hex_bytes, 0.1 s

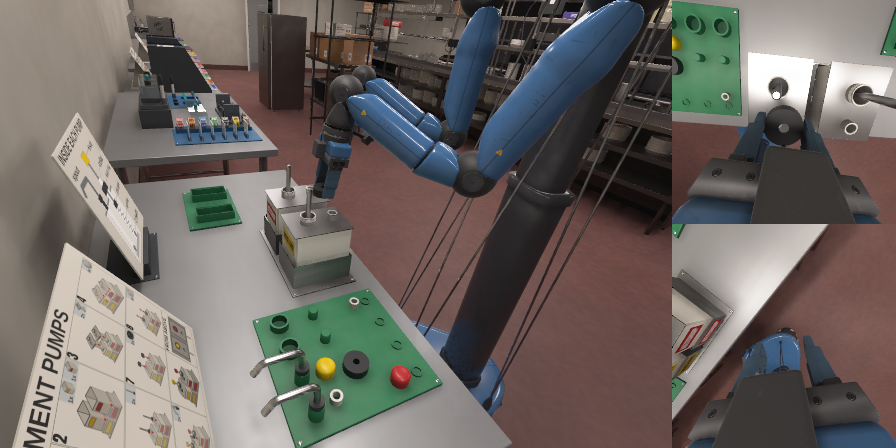R 64 365 1117, -16 99 4, 21 -1 98, 54. L 4 354 749, -14 99 -6, -35 1 94, 51. Base. Camera 589, 5 52 85, 100 -9 0

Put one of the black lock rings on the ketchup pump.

8008008008008008006E08748F47A47F580081B858800800800
